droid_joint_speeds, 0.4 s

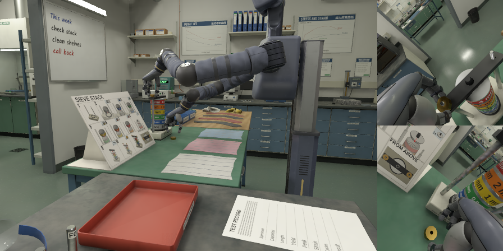R joints 63 20 -87 97 -153 79 -98, 542 -4 872, 0 0 -100, 100 0 0, 31, tips 15 15 124, 15 78 125, 6 44 75, -10 40 66, -21 39 59. L joints 75 16 -63 81 45 -82 43, 653 21 1070, 0 -1 -100, -98 22 0, 23, tips 18 -27 124, 23 -66 125, 6 -63 125, -10 -43 56, -22 -42 51. Torso joints 742. Base. Camera 118 1311 1150, 25 -95 -18, -97 -25 1

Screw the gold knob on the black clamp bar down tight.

[-0.01, -0.01, 0.00, -0.02, -0.01, 0.00, 0.01, 0.71, 0.000, 0.008, 0.000, 0.000, -0.007, 0.001, 0.000, 0.000, 0.000, 0.000, 0.000, 0.000, 0.000, 0.000, 0.000, 0.00, 0.00, 0.00, 0.00, -0.01, -0.01, 0.01, 0.91, -0.001, 0.021, 0.007, 0.003, -0.011, 0.005, 0.000, -0.009, 0.004, 0.000, 0.000, 0.000, 0.000, 0.000, 0.000, 0.000, 0.000, 0.000, 0.000]
